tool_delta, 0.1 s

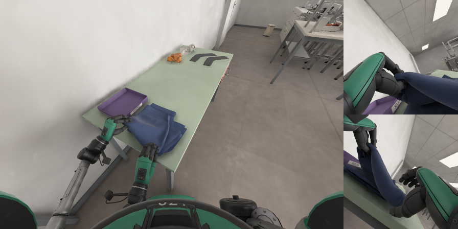R -108 529 225, 14 58 80, 12 -82 57, 68, tips 15 5 125, 21 88 126, 4 89 126, -12 89 121, -28 90 109. L -221 466 369, 59 39 71, -9 91 -41, 4, tips 15 -33 125, 21 -51 126, 6 -53 127, -13 -49 122, -28 -49 109. Base. Head 0 46. Camera 1389, 0 75 66, 100 0 0

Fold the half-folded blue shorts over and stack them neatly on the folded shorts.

R501501500500501499510t500493500i500507500m500506500r500507500l500506498 L500500500500500500496t506453474i497527486m498515492r501501499l500500500 B500500500 E500500
